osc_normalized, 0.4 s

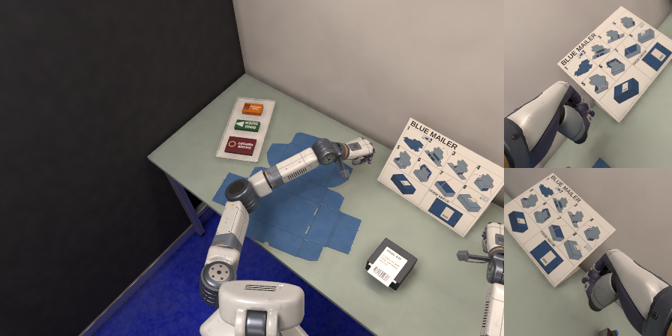R 781 -218 126, 38 18 -91, 82 38 42, 0, tips 21 44 80, 17 48 125, 6 44 74, -10 40 66, -22 39 60. L 781 224 126, 38 -18 -91, -82 38 -42, 0, tips 21 -44 80, 18 -45 124, 6 -43 75, -10 -40 66, -22 -39 60. Base. Camera -24 -207 1352, 33 49 -81, 72 -68 -12

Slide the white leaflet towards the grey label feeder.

[-0.001, 0.000, -0.040, 0.000, 0.000, 0.000, 1.00, 0.000, 0.000, 0.000, 0.000, 0.000, 0.000, 0.000, 0.000, 0.000, 0.000, 0.000, 0.000, 0.000, 0.000, 0.000, -0.001, -0.002, -0.041, 0.000, 0.000, 0.000, 1.00, 0.000, 0.000, 0.000, 0.000, 0.000, 0.000, 0.000, 0.000, 0.000, 0.000, 0.000, 0.000, 0.000, 0.000, 0.000, 0.000, 0.000, 0.000]
